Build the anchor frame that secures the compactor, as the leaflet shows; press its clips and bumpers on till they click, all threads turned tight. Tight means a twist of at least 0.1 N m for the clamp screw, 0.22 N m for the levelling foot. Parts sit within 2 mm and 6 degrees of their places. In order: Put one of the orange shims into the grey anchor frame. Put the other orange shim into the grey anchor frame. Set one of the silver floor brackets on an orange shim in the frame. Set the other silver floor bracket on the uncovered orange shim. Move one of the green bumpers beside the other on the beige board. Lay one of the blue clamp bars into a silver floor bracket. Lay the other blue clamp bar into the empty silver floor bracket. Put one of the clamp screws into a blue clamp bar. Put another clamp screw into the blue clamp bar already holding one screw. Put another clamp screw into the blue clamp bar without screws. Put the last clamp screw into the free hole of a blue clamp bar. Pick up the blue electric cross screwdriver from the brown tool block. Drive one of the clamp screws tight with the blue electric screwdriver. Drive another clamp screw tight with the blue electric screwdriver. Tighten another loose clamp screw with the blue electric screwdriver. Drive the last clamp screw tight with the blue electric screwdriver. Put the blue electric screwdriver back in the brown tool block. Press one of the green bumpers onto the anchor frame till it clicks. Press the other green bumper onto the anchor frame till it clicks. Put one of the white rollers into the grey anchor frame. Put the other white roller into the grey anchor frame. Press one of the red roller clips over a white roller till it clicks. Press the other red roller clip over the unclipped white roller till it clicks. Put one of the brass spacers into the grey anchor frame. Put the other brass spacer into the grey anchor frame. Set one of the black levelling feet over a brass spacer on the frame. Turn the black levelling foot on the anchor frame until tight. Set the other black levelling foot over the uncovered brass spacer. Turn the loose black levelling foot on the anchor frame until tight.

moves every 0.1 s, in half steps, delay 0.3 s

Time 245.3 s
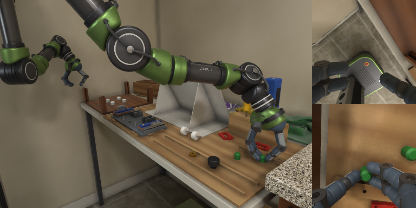C516 R577583389500600500423500564009t500487645i512512647m488514647e483502381 L389551536500600500599500489040t500529629i512472631m488472631e366519456

R421430579500468500500
R401458600500462500500t500506498i500494498
R389482612500460500500t500507498m500493498
R385494615500458500500
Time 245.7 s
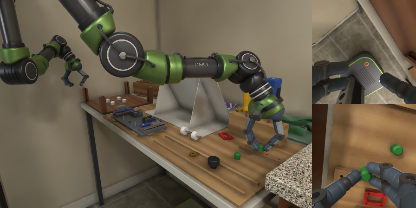C516 R573571393500600500418500557009t500487645i512512647m488514647e474507381 L389551536500600500599500489040t500529629i512472631m488472631e366519456

R384498617500456500500
R382498617502456500500t500507497
R382498617502454502500
R382498617502454502500
